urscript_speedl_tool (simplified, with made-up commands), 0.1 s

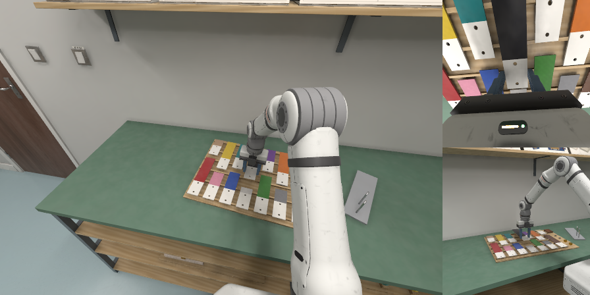R 135 635 585, -1 100 0, 95 1 -31, 49. Base. Camera 697, 0 65 76, 100 0 0

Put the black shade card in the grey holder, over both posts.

speedl(in_tool([0.007, 0.160, -0.178, 0.00, 0.00, 0.23]), a=5)
rq_move(167)
set_base([0.000, 0.000, 0.00])
